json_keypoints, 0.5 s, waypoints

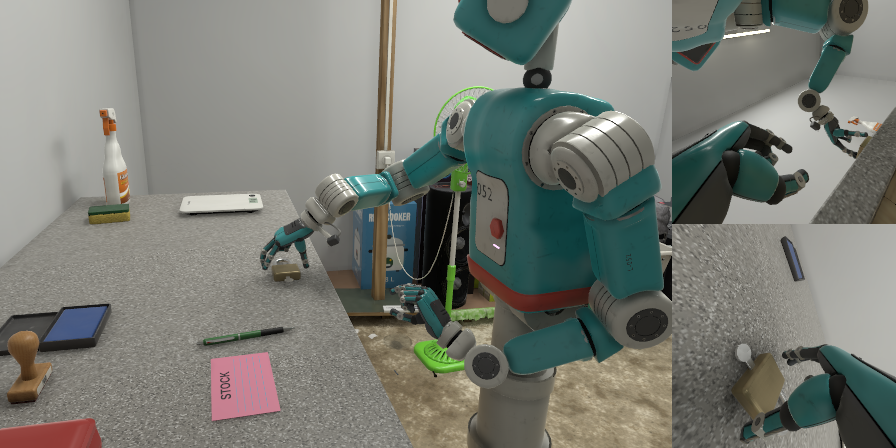R 358 -227 25, 9 -23 -97, 100 3 9, 63, tips 10 -8 81, 16 69 82, 4 70 83, -6 27 44, -14 25 40. L 209 -33 28, 73 -66 -17, 3 28 -96, 12, tips 10 -15 82, 10 -46 83, 4 -29 49, -7 -26 44, -14 -26 40. Camera 449 647 372, -20 -94 -29, -98 21 1
{"right": {"points": [347.4, -200.2, 141.2, 316.7, -228.5, 21.2, 399.7, -226.3, 28.4], "thumb": [9.9, -7.8, 81.3], "index": [15.9, 69.4, 82.1], "middle": [4.3, 69.8, 82.7], "ring": [-6.3, 26.8, 43.7], "little": [-14.1, 25.4, 39.6]}, "left": {"points": [120.8, 46.6, 47.8, 209.2, -28.2, 12.3, 208.2, -37.0, 42.9], "thumb": [9.7, -15.4, 81.8], "index": [10.2, -45.7, 82.9], "middle": [4.0, -28.7, 49.1], "ring": [-6.8, -26.2, 43.8], "little": [-14.2, -25.6, 39.7]}}

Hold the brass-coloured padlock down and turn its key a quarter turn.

{"right": {"points": [348.9, -203.5, 130.4, 319.9, -231.1, 10.7, 397.9, -229.1, 16.9], "thumb": [9.9, -0.8, 82.3], "index": [15.9, 62.4, 83.1], "middle": [4.3, 64.8, 82.7], "ring": [-6.8, 26.5, 44.1], "little": [-14.3, 25.7, 39.3]}, "left": {"points": [120.6, 46.9, 47.8, 208.9, -27.9, 12.3, 207.9, -36.9, 43.0], "thumb": [10.5, -15.9, 82.4], "index": [10.1, -45.9, 82.9], "middle": [4.0, -28.6, 49.2], "ring": [-6.8, -26.2, 44.1], "little": [-13.9, -25.6, 39.8]}}
